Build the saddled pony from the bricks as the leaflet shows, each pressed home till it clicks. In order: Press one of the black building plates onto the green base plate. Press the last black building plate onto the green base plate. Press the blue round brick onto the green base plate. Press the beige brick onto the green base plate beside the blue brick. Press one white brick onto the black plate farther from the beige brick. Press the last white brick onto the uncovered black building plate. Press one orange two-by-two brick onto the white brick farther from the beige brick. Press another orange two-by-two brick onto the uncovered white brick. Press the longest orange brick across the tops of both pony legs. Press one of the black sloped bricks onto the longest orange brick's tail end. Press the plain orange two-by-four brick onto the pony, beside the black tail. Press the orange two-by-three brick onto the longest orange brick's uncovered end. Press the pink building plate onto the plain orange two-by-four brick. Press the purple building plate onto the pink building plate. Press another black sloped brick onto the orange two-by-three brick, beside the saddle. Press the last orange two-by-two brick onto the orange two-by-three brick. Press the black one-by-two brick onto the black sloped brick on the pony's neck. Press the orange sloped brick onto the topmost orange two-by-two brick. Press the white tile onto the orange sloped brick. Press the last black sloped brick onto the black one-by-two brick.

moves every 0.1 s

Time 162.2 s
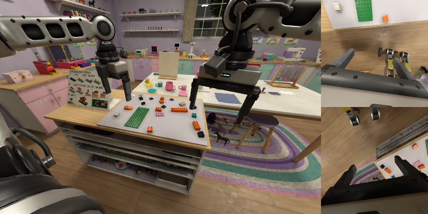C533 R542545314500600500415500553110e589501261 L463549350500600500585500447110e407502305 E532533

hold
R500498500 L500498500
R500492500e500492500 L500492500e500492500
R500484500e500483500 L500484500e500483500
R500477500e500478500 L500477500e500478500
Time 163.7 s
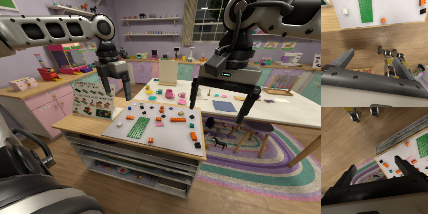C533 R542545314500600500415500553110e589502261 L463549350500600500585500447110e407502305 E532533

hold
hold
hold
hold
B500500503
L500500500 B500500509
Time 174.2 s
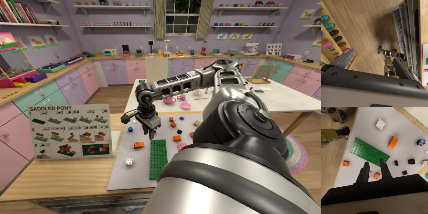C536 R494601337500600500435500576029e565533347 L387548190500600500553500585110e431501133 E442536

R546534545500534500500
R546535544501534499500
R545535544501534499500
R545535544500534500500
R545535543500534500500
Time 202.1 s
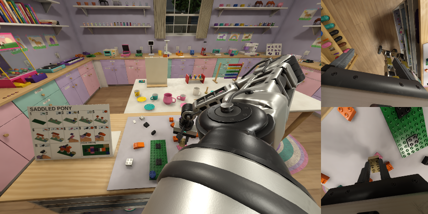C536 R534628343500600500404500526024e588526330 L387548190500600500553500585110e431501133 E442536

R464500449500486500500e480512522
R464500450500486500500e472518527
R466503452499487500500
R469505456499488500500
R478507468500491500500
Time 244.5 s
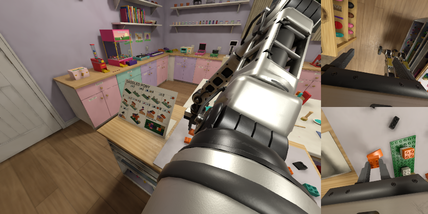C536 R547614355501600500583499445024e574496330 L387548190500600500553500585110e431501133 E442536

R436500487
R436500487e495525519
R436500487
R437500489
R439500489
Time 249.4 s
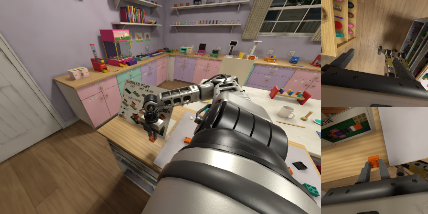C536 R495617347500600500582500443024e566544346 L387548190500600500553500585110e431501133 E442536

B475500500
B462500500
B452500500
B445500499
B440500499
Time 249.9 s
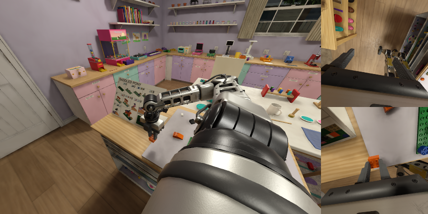C536 R495617347500600500582500443024e566544346 L387548190500600500553500585110e431501133 E442536

B439500500
B441500500
B446500500
B453500500
B463500500
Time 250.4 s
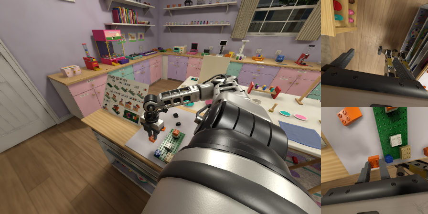C536 R495616347499600500582501443024e565544346 L387548190500600500553500585110e431501134 E442536

B474500499
B487500499
B498500495
B502500482
R500500501 B501500465
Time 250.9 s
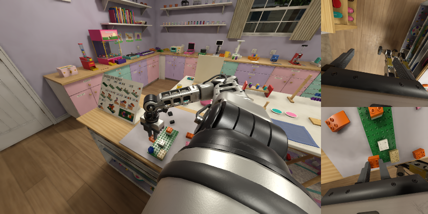C536 R495617347500600500582500443024e566544346 L387548190500600500553500585110e431501133 E442536

L501499501 B499500450
B499500441
L499500501 B500500437
R500501500 B500500439
B499500446
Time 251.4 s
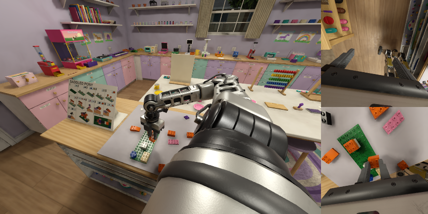C536 R495616347499600500582500443024e566544346 L386548190500600500553500585110e431501134 E442536

B499500458
L501500499 B500500473
hold
R499499500 L500501499
R499499499 L500500499
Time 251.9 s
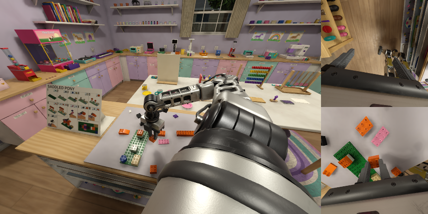C536 R495616347499600500582500443024e566544346 L387548190500600500553500585110e431501133 E442536

hold
hold
R498500500500499500500
R489498497500495500500
R477496494500490499500
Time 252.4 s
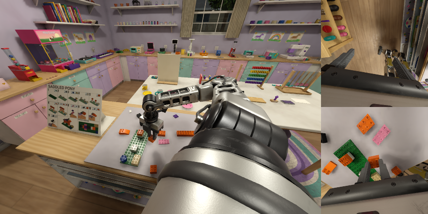C536 R493616346499600500584500446024e564547346 L386548190500600500553500585110e431501134 E442536

R460497489500482499500
R447500486500477500500
R453503487501480500500
R469504491501486500500
R485503495
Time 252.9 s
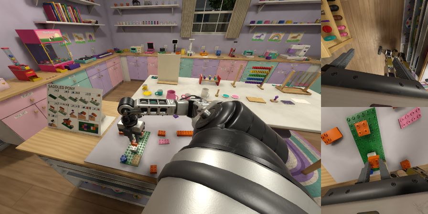C536 R471616340501600500597499477024e542568345 L387548190500600500553500585110e431501134 E442536

hold
R500501500500500501500
hold
hold
hold
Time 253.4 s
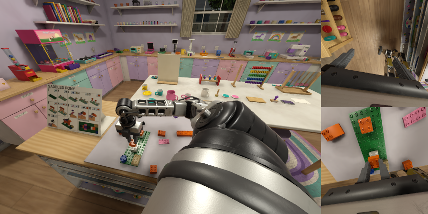C536 R470617340500600500598500479024e541568345 L386548190500600500553500585110e431501134 E442536

R500504500500499500500
R500509501
R499514501
R499515500
R500511499
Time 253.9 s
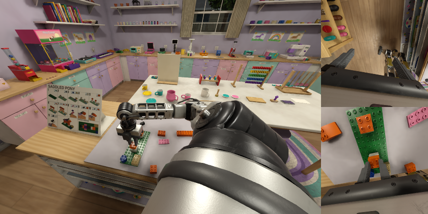C536 R470623340500600500598500480024e542570344 L387548190500600500553500585110e431501133 E442536

R500506499
R501502500
hold
R501501501499500499500
hold
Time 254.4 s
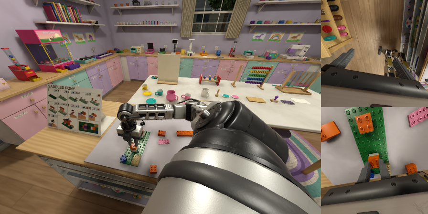C536 R470623340500600499598500480024e542570344 L386548190500600500553500585110e431501134 E442536

R500501501
R499502501
R500506500
R501511500
R501511500
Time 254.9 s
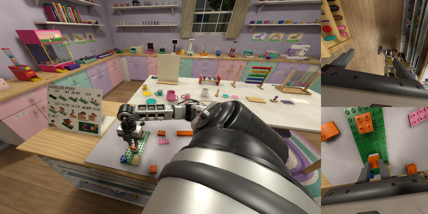C536 R469624340500600500598500479024e541571344 L386548190500600500553500585110e431501134 E442536

hold
hold
R500504500
R500501500500500499512
R500500500
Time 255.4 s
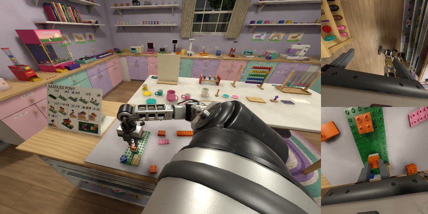C536 R470624340500600500598500479024e541571344 L387548190500600500553500585110e431501133 E442536

hold
hold
hold
hold
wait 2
R500499500
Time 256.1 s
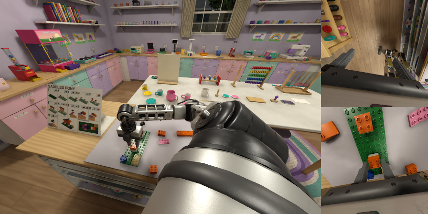C536 R470624340501600500598499479036e541571344 L386548190500600500553500585110e431501134 E442536

R500497500
R500494501
R500489501
R503487501500501501500
R513490505500506500500
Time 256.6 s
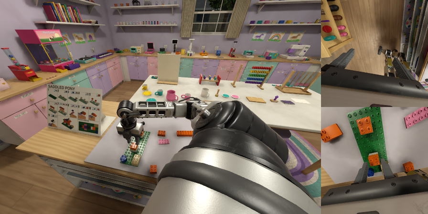C536 R471619340500600500597500478036e542569345 L387548190500600500553500585110e431501134 E442536

R525494509500513500500
R541497516500521500500
R554500520499527500493
R560501522499529500500
R559500522500529500500
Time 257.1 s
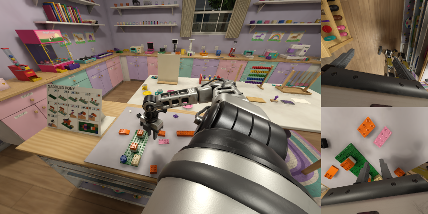C536 R497619350500600499577500437029e564548346 L386548190500600500553500585110e431501133 E442536

R559500522500530499500e517407496
R560501523500531499500e506420490
R562505525500531500500
R562511525500531500500
R559517524501530500500
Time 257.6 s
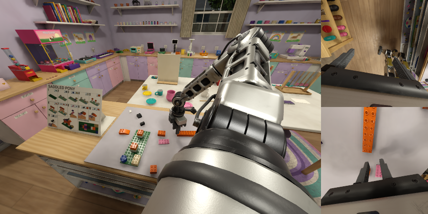C536 R531622363500600499528499404029e569511341 L387548190500600500553500585110e431501134 E442536

R555520521501527500500
R542516516500520500500
R527510510500513499500
R513505505500507499500
hold
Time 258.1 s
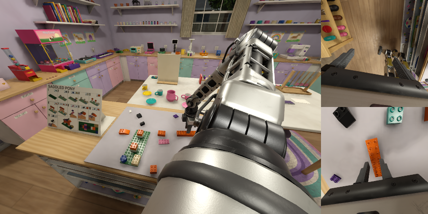C536 R548629369500600500500500400029e571511340 L386548190500600500553500585110e431501133 E442536

hold
hold
hold
hold
R500504497500501500500
R500508496
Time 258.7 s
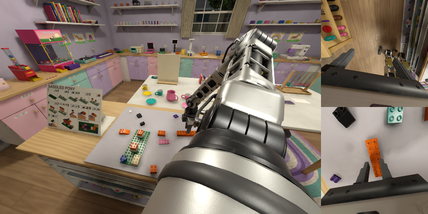C536 R548629369500600500499500400029e571512341 L386548190500600500553500585110e431501134 E442536

R500509497500501500500
R500508499
hold
R500502500
R500501500500500500471
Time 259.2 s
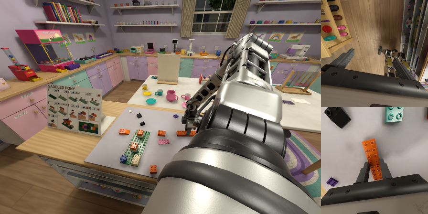C536 R548632368500600500498500400029e570514342 L386548190500600500553500585110e431501134 E442536

hold
hold
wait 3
R500497500
R498492499500499500500
R488482498500494500500
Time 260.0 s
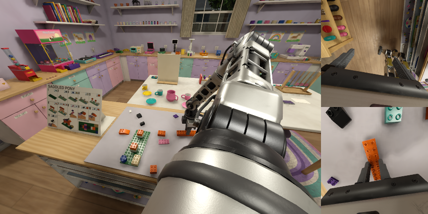C536 R547631368500600500499500400024e570512341 L386548190500600500553500585110e431501133 E442536

R476474495500487500500
R461470491500479500500
R448469489499473500500
R441474488499470500500
R440482487500469501500
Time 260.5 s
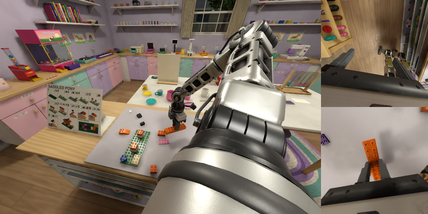C536 R524615363501600500540499408024e569508341 L387548190500600500553500585110e431501134 E442536

R444491487500471501500
R449496488500473500500
R453499490500475500500
R456500492500477501500e488586504
R456500492500478501500
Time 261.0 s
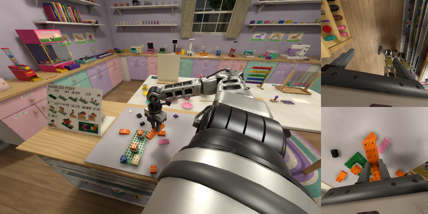C536 R496613357500600499580499440024e566543346 L386548190500600500553500585110e431501133 E442536

R452501490501476500500
R450505488500474500500
R457506490500478500500
R471507493500485500500
R486505496500492501500
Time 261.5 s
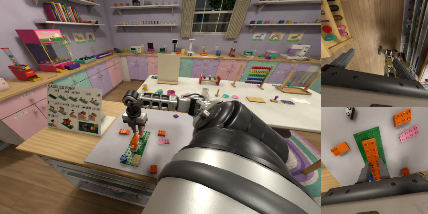C536 R473615352501600500597499477024e545567346 L387548190500600500553500585110e431501134 E442536

R496502498
hold
hold
R500500500
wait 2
R500505500
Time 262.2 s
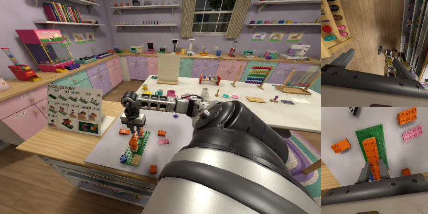C536 R472615352500600500598500479024e544567346 L386548190500600500553500585110e431501134 E442536

R500510500
R500509500
R500505499
R501502500
hold
R501501501500500499500
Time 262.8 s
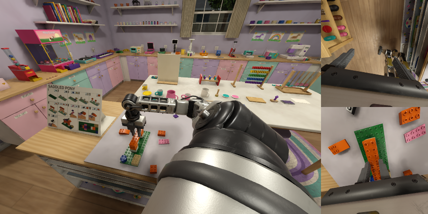C536 R472618352499600500598501479024e544568345 L386548190500600500553500585110e431501134 E442536

hold
R500501501
R499503501
R500511500
R501519500
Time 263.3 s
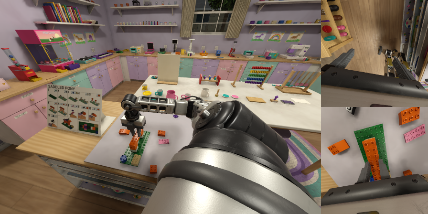C536 R472619352500600500598500479024e543568345 L386548190500600500553500585110e431501134 E442536

R501518500
R501517500
hold
hold
R501509500
R501502500
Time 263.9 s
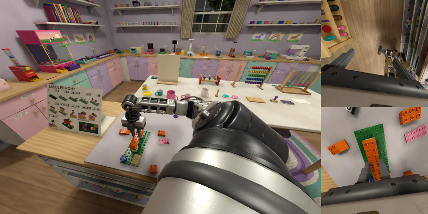C536 R472619352500600501598500479024e544568345 L386548190500600500553500585110e431501134 E442536

R500500500
R500500500499500500512
hold
hold
hold
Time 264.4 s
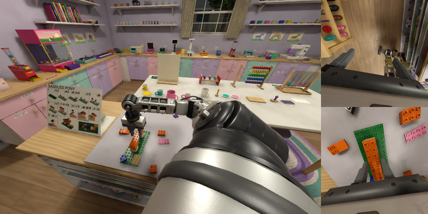C536 R472619352500600500598500479036e544568345 L386548190500600500553500585110e431501134 E442536

R500499500
R500497500
R500494501
R500490501
R503487501
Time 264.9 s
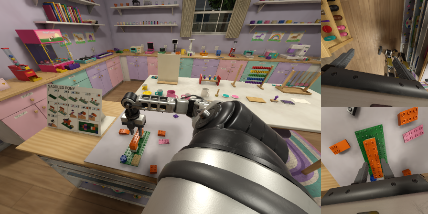C536 R472616352500600500598500479036e544567345 L387548190500600500553500585110e431501134 E442536

R513489503500499500500
R525493507500497500500
R542498513500496500500
R555500517500495500506
R557500517500494500500
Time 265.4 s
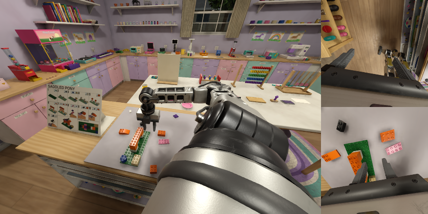C536 R493614358500600500599500486042e561552346 L386548190500600500553500585110e431501133 E442536

R554500516500493500500
R555500516500493500500e513412492
R559499519500494500500e507427486
R562498521500494500500
R563499521500494500500
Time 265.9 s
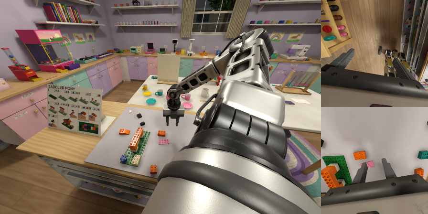C536 R522614367500600500600500497042e570511341 L386548190500600500553500585110e431501134 E442536

R562504520500494500500
R563510519500493500500
R563516519500493499500
R562521519500493499500
R560524517500493500500
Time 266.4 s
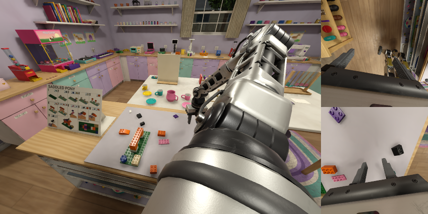C536 R561622379500600500600500510042e575509336 L387548190500600500553500585110e431501133 E442536

R558523516500493500500
R546518513500494499500
R530512509500496499500
R515506504
R505502501
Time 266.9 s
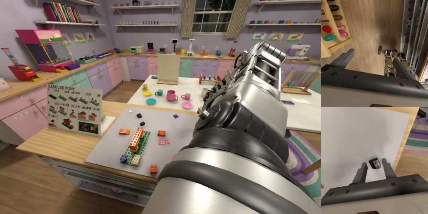C536 R579629384500600500599500517042e578519337 L386548190500600500553500585110e431501133 E442536

hold
hold
R499496499500494500500
R500493499500486500500
R501494498500476500500
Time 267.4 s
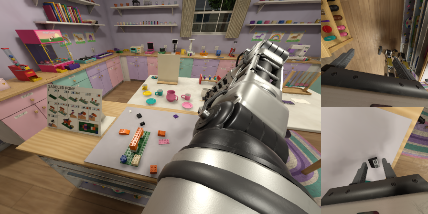C536 R579627383500600500595500532042e579517337 L387548190500600500553500585110e431501134 E442536

R501497497500467500500
R500499498500462500500e508502493
R500500497500459500500
R500500497500458501500
R501500497500458500500
